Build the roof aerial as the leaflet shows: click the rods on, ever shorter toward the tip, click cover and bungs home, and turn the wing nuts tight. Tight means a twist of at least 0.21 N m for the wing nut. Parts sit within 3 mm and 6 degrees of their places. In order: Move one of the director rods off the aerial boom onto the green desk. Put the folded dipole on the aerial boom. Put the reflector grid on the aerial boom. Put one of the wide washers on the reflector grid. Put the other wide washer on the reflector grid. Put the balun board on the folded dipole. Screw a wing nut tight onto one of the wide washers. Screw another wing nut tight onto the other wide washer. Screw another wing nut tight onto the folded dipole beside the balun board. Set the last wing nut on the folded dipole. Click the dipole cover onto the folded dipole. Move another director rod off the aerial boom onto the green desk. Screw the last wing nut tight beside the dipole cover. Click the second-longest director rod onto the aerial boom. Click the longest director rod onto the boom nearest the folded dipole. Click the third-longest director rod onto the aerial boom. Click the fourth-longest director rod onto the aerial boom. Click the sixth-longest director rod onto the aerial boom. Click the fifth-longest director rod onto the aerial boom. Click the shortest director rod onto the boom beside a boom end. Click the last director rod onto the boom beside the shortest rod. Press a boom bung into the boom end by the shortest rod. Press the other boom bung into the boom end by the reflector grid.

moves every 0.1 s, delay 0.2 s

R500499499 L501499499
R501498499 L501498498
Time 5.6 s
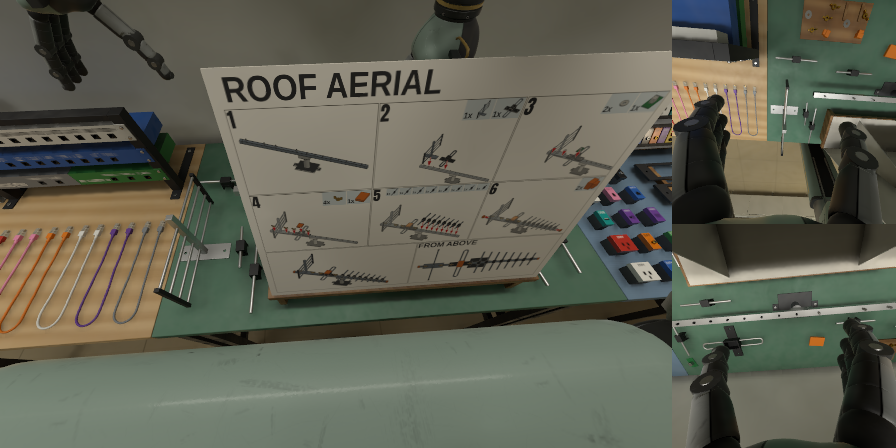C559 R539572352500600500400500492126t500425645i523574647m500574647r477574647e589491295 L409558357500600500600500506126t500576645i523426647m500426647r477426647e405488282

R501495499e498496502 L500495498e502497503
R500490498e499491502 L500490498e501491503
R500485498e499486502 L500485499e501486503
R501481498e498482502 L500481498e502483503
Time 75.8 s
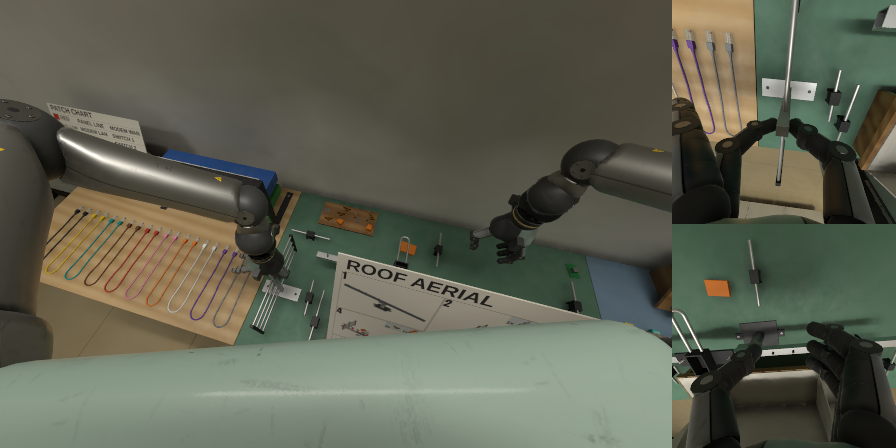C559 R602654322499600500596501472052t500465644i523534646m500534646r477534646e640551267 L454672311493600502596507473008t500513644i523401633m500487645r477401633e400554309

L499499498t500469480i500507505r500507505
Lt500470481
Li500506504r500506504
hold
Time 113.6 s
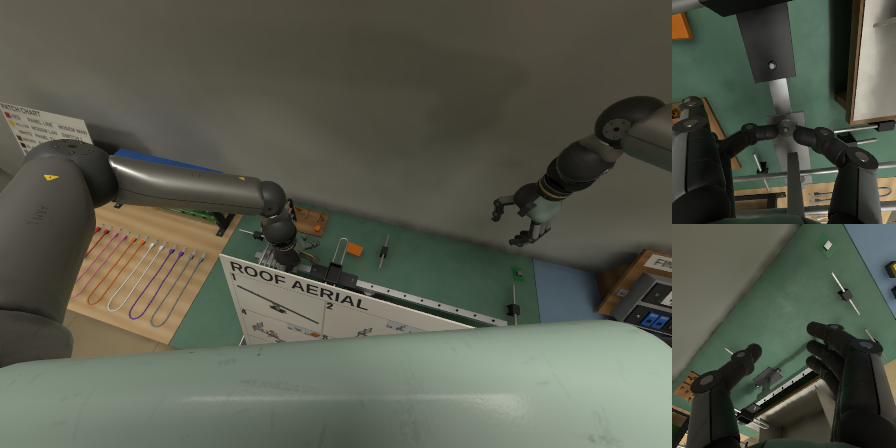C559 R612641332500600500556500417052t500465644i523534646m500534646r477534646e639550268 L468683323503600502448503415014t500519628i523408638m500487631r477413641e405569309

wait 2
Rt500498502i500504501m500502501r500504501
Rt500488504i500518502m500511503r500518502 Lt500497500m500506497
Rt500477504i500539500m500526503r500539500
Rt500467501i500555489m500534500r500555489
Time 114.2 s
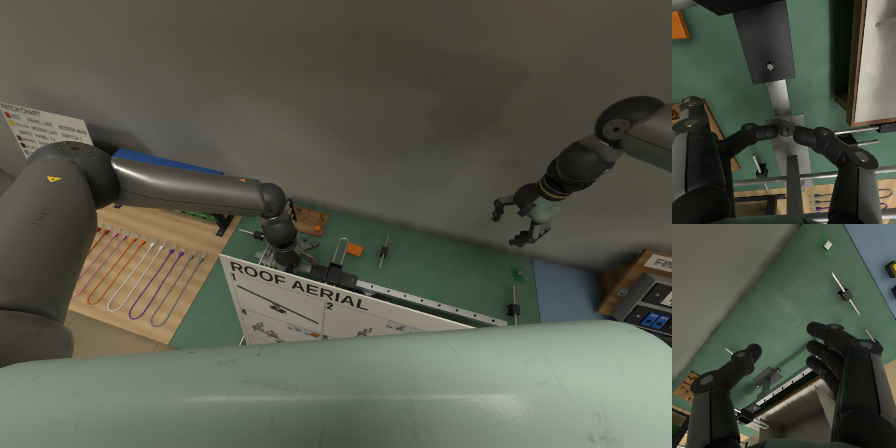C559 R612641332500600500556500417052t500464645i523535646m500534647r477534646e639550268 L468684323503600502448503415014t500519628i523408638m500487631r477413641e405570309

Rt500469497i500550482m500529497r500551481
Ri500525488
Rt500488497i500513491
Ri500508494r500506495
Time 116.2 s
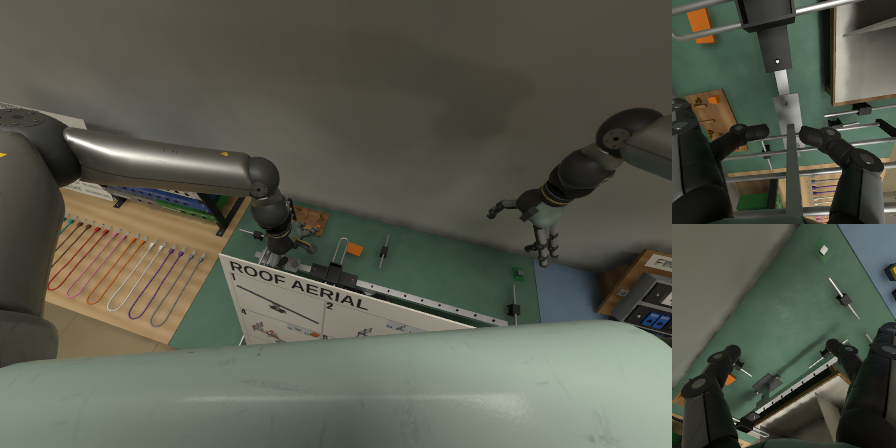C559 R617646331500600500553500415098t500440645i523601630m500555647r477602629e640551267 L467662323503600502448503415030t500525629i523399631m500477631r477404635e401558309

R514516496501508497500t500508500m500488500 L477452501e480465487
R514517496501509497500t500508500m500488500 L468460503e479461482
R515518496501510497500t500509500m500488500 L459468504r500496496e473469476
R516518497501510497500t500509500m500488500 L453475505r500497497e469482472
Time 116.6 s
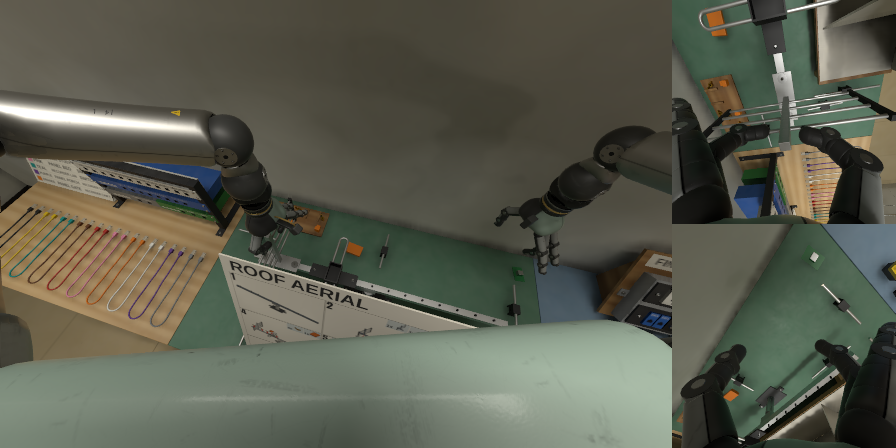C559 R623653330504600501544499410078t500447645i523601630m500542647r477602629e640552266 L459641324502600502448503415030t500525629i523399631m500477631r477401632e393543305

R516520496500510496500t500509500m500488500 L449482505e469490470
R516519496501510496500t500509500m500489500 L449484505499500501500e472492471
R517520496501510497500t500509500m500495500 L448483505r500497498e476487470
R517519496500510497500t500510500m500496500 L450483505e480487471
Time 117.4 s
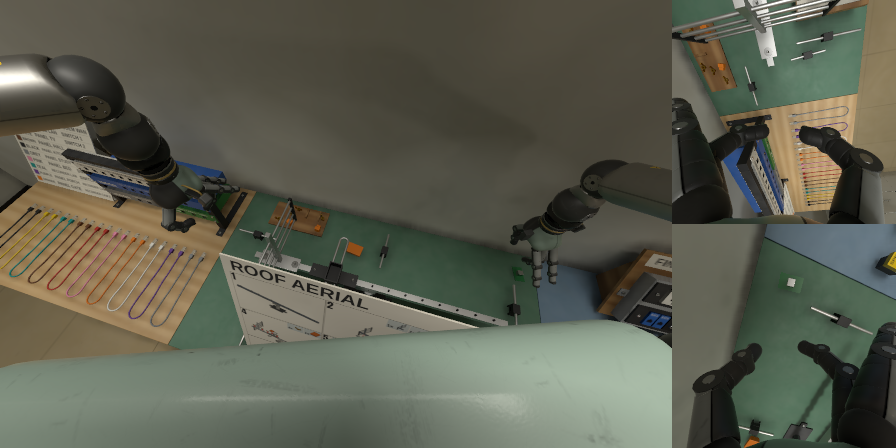C559 R638671329513599499515497401040t500466646i523601630m500524647r477602629e639556270 L417624330501600501447502415030t500525629i523399631m500477631r477398630e370529279

R517520496500511497500t500502499i500501499m500499500r500501500 L448483505
R517519497500510497500t500505500 L450483505
R516518497500509497500i500503498m500507502 L450483505e496496489
R515518497500508497500i500504496 L453484505
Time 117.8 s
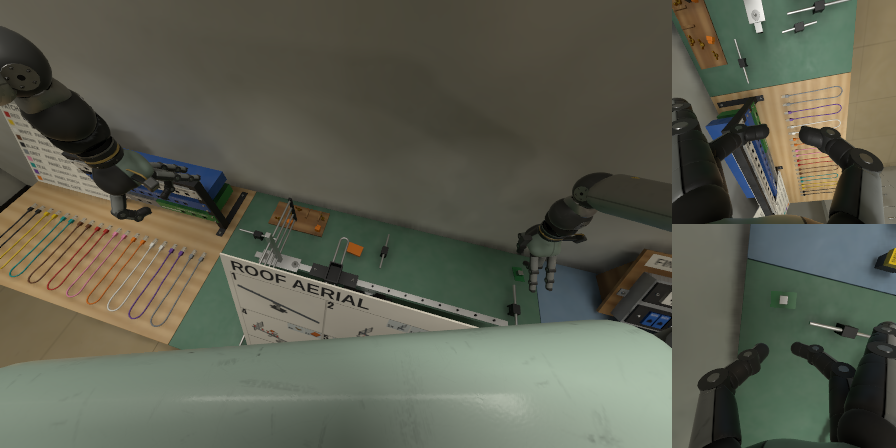C559 R646680327517598495499496400026t500473644i523599632m500517645r477603629e637560274 L396617333501600500448501415030t500525629i523399631m500477631r477397629e364530269

R514518497500506498500i500502498 L459486504
R513517497500504498500 L469490502e502492500
R512517497500503499500 L478492502e504490503
R510516497 L487494501
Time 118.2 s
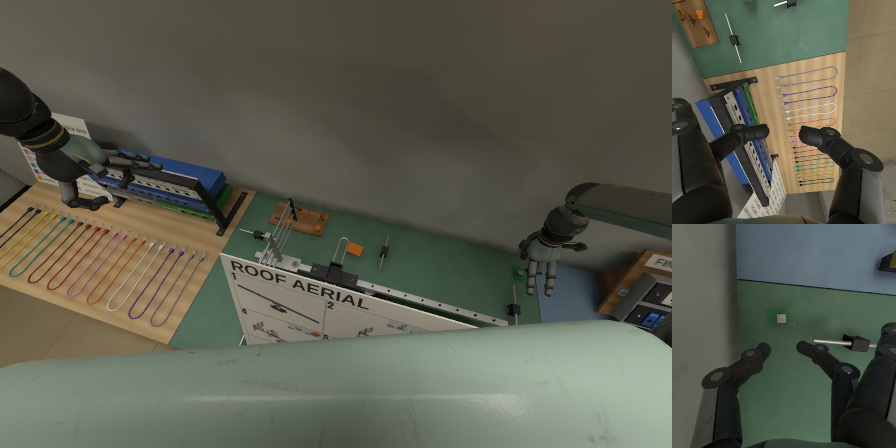C559 R652689326519598493488495401029t500476645i523602629m500522646r477601630e634565279 L377611335501600500448501414030t500525629i523399631m500477631r477397629e362529264

R507514497 L495498499500500501500
R504511498
R502508498
R501504498
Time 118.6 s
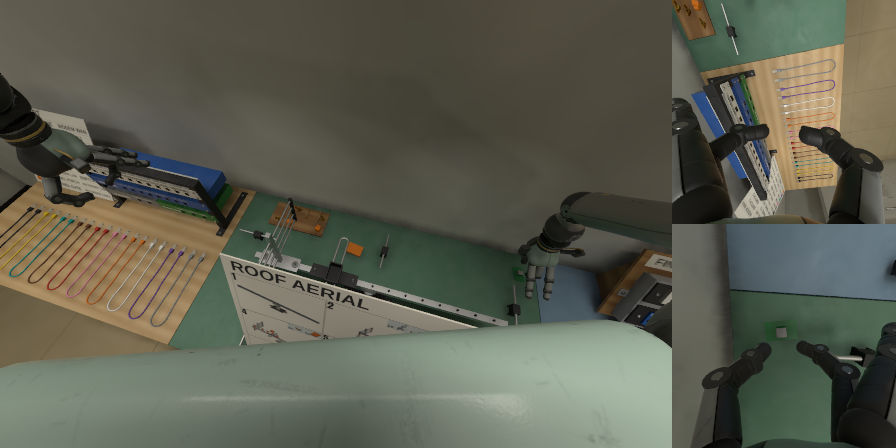C559 R656696326520598492486495401029t500476645i523602629m500522646r477601630e631569282 L372609336500600500448500415030t500525629i523399631m500477631r477397629e362527263

hold
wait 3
R500499500
L500500498
R500499500
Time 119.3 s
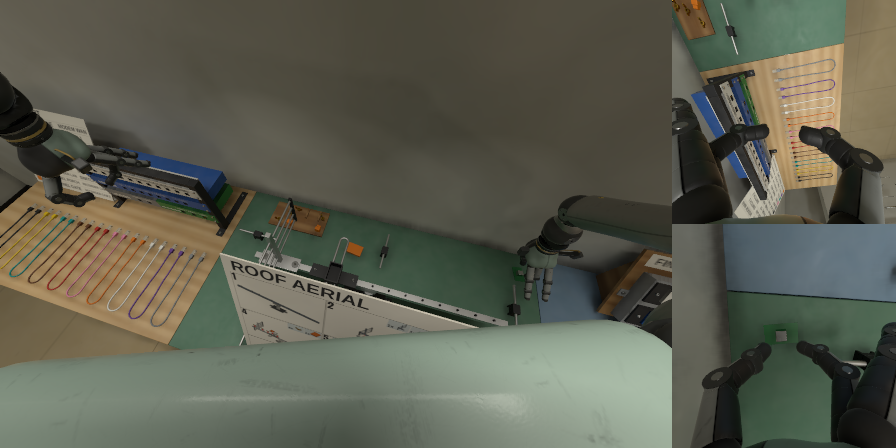C559 R657698325520598492486495401029t500476645i523602629m500522646r477601630e630571282 L372609336500600500448500415030t500525629i523399631m500477631r477397629e362527264

L500499498
hold
hold
R500504499
R501508499500501500500t500502500m500499500r500501499
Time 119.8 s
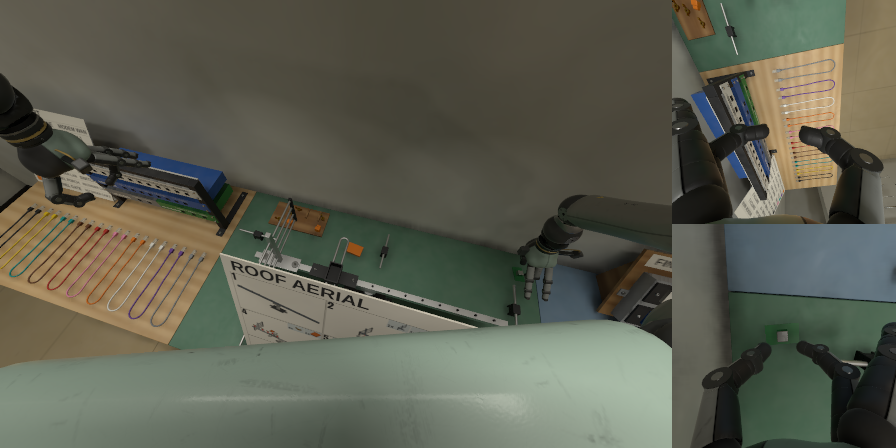C559 R657698326520598492486495401029t500476645i523602629m500522646r477601630e630571283 L372609335500600500448500415030t500525629i523399631m500477631r477397629e362527263

R502512499t500503499m500496499
R503513499500502500500t500507498i500496504m500491497r500499501
R503512499t500503500i500501500m500498500r500502498
R502509498t500504500m500497501r500502498
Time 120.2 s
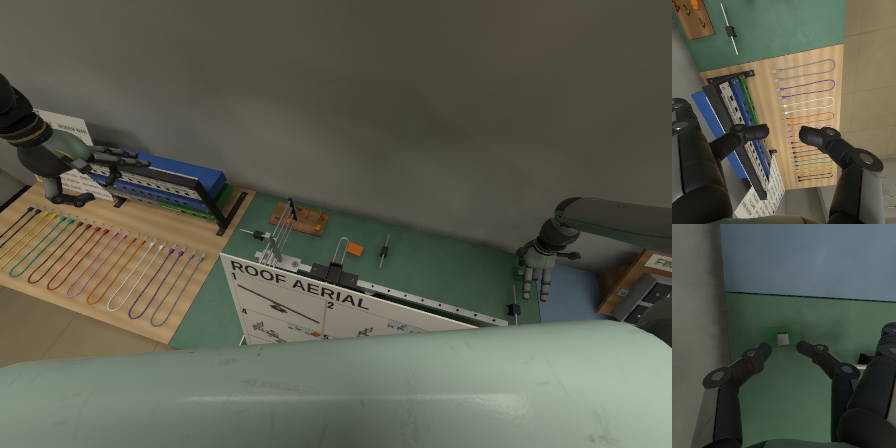C559 R657701326520598492485495401027t500477645i523602629m500521646r477601631e628574284 L372609336500600500448500415030t500525629i523399631m500477631r477397629e362527263

R501506498t500503501m500499502
Rt500504501m500497501
R500500499t500504500m500495500
Rt500505500m500495500
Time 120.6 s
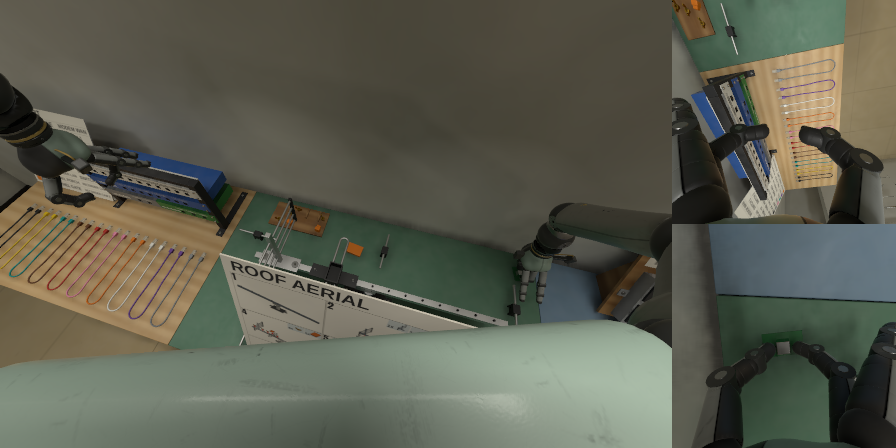C559 R658706325519598492484495401018t500481645i523602630m500517646r477600631e626578286 L372609335500600500448500415030t500525629i523399631m500477631r477397629e362527263

Rt500501499m500498499
Rt500505498i500499500m500492497r500501499
R500498499t500510496i500496503m500484493r500498502
R500492499t500513494i500493505m500481491r500495504
R499483499i500494505r500493505
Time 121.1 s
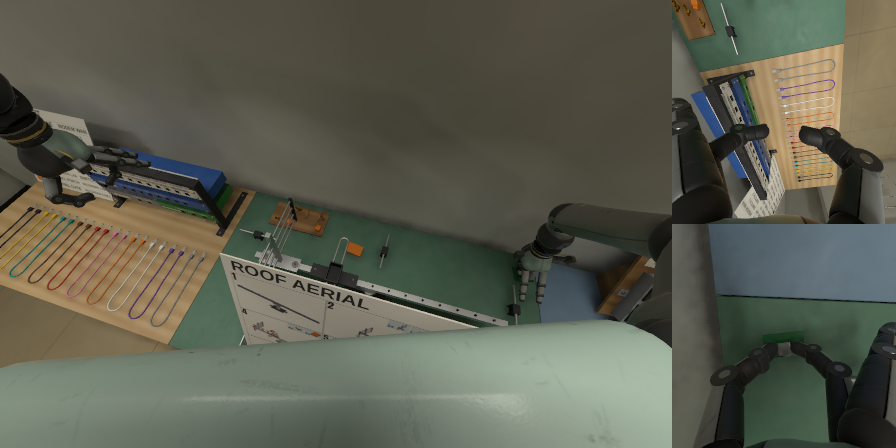C559 R659706326519598492484495401013t500484645i523601630m500515647r477600631e626578286 L372609336500600500448500415030t500525629i523399631m500477631r477397629e362527263

R495474498t500513495i500496503m500482492r500493505
R489469497i500498501r500493505e513475491
R476469497500501500500i500498501m500481492r500493504e511475493
R462472496t500512495i500498501r500493504e509480493
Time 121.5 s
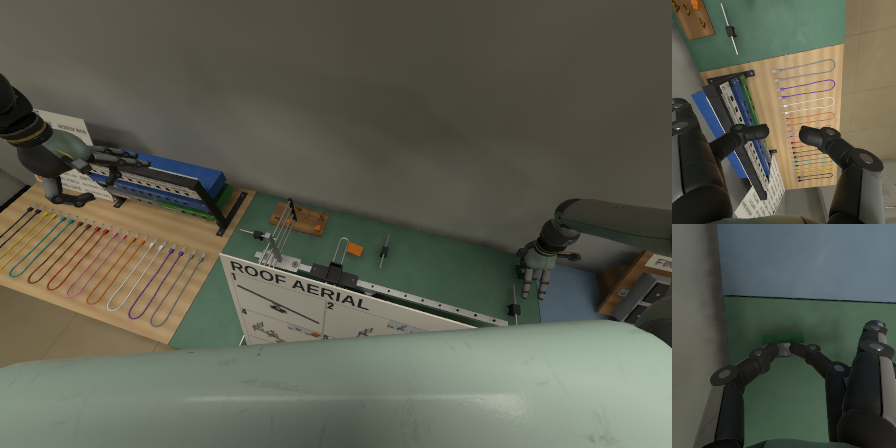C559 R658700325520598492484495401010t500485644i523591638m500513646r477593637e629573283 L372609335500600500448500415030t500525629i523399631m500477631r477397629e362527263

R452477496499501501500i500495503r500495503e506488493
R447481496i500495503r500494503e502493499
R446485495500502500500
R445488495500502500500i500496502
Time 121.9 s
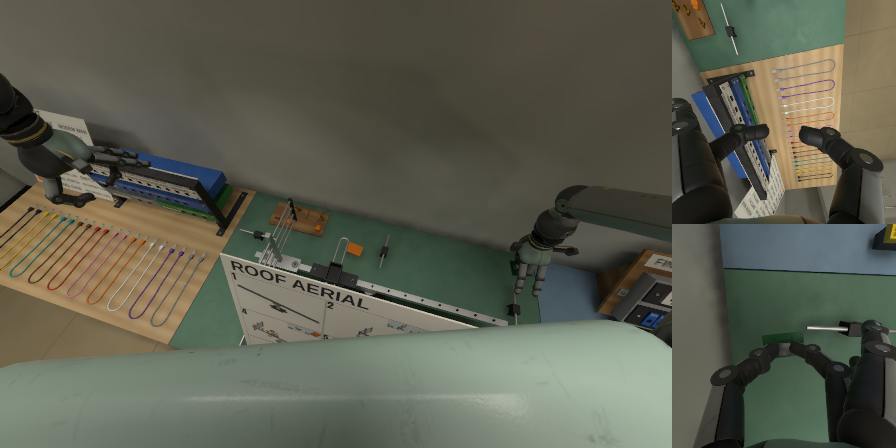C559 R643688324519598492483495402010t500485644i523588640m500513646r477586641e634564279 L372609336500600500448500415030t500525629i523399631m500477631r477397629e362527264

R444489495r500496502
R443490495499502500500
R444490495i500497501r500497501
R444491495499502500500e484502525
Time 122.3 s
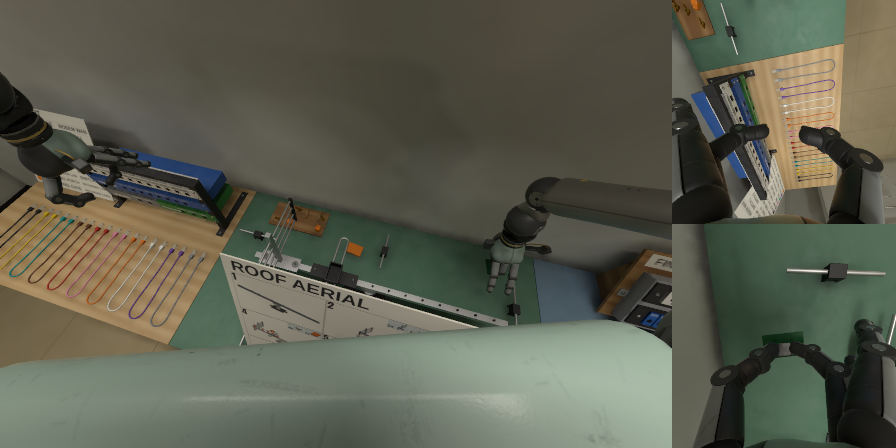C559 R619682323519598492481496402010t500485644i523583643m500513646r477581644e633563281 L372609336500600500448500415030t500525629i523399631m500477631r477397629e362527264

R444491495e480503528
R444490495500502500500i500497501e477505529
R443490495500502501500e474507529
R444491496500502501500e469501533
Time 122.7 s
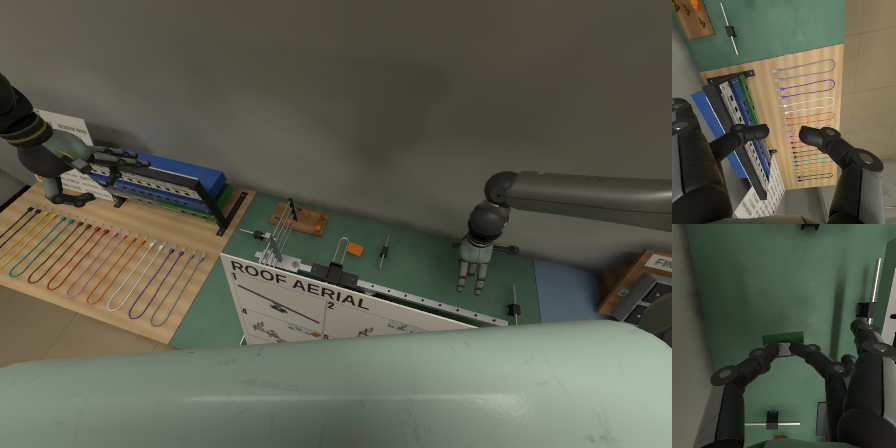C559 R595678321519598491478495402010t500485644i523580644m500513646r477578645e627564291 L372609336500600500448500415030t500525629i523399631m500477631r477397629e362527263

R445491495499502500500e464496536
R445490495499502500500e457491538
R444490495e453490536
R445491495500502500500e451491532
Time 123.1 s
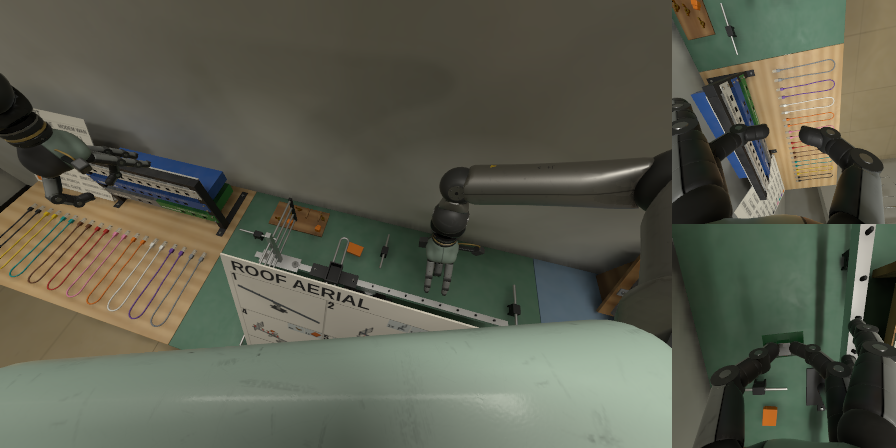C559 R571674320519598490476495403010t500485644i523578645m500513646r477578645e614565304 L372609335500600500448500415030t500525629i523399631m500477631r477397629e362527263

R446491495e451494527
R445490495500502500500e448492524
R446490495e447493520
R445490495500501500500e446492516
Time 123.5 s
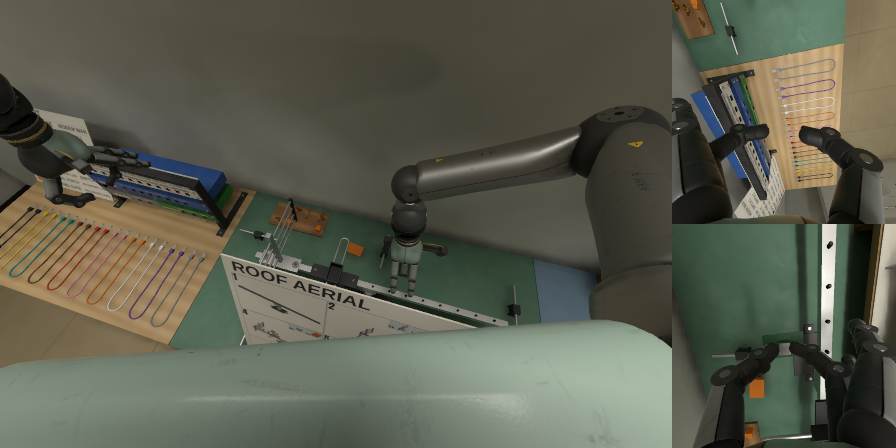C559 R547670318519598490473495404010t500485644i523578645m500513646r477578645e594561318 L372609335500600500448500415030t500525629i523399631m500477631r477397629e363527263

R446491495500501501500e446491512
R446491496500502501500e447491508
R447491496e443488505
R449493495e446491501
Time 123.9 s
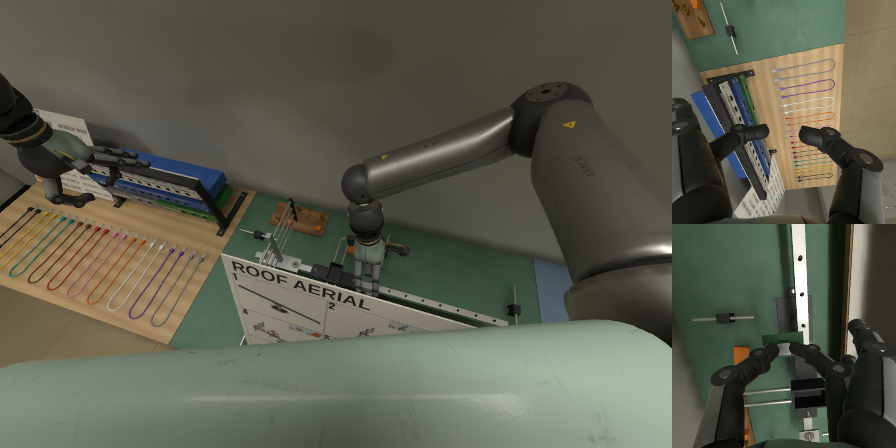C559 R523667316519598490471495404010t500485644i523578645m500513646r477578645e571557325 L372609335500600500448500415030t500525629i523399631m500477631r477397629e363527263

R460498496
R470503496
R485509498
R496512499
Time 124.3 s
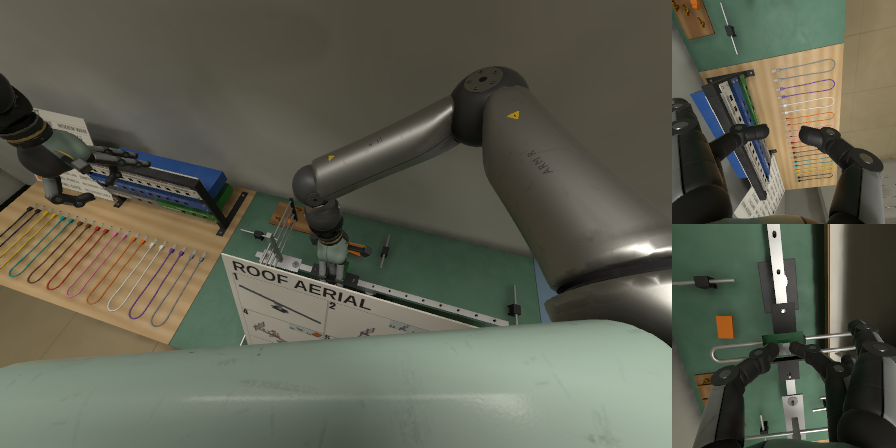C559 R502664315519598489470495405010t500485644i523578645m500513646r477578645e550554326 L373609335500600500448500415030t500525629i523399631m500477631r477397629e363527263

R501508499
hold
hold
hold
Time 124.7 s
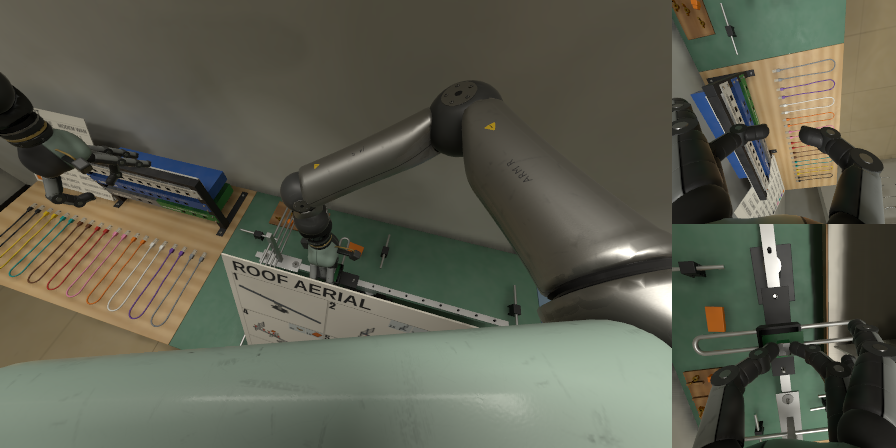C559 R497668314518598489470495405010t500485644i523578645m500513646r477578645e545558325 L373609335500600500448500415030t500525629i523399631m500477631r477397629e363527263

hold
hold
R503500499 L502499499
hold
